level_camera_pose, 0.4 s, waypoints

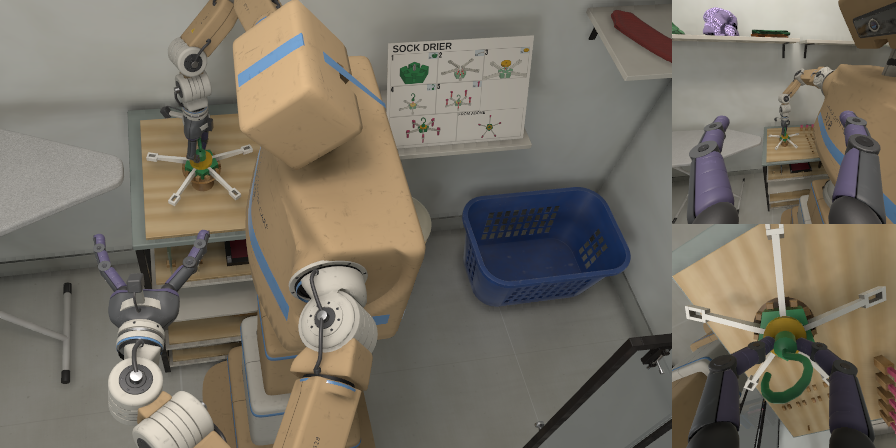R -211 1433 1193, 0 100 0, 26 0 97, 22, tips 0 -18 146, 0 21 146. L -182 896 576, -7 7 100, 100 -6 7, 126, tips 0 75 146, 0 -74 147. Base. Camera 1567, 8 82 57, 100 -9 0
R447858548500600500526500597022t500500500i500500500 L454724394493507600600494507126t500500500i500500500 B500500500

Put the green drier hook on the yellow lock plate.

R447858549500600500592499540007t500518492i500474489
